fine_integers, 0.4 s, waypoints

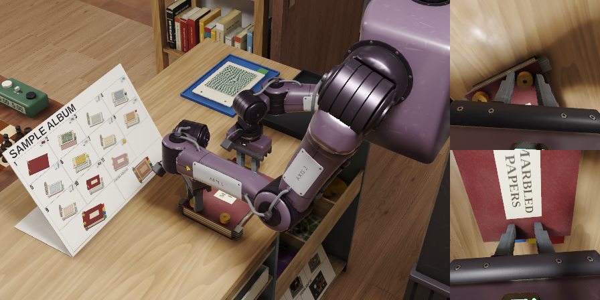R 432 -31 50, 0 0 -100, 100 0 0, 30. L 477 144 57, 0 0 -100, 85 -53 0, 33. Base. Camera -226 1040 1204, 43 -63 -65, -83 -56 0
43169,-3098,4959,22250,22174,20,3020,47660,14435,5666,27448,15273,3,3311,0,0,0

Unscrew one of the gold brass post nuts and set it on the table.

43110,-3147,4685,22248,22194,0,3023,47651,14367,5695,31348,1949,-22,3311,3,3,2
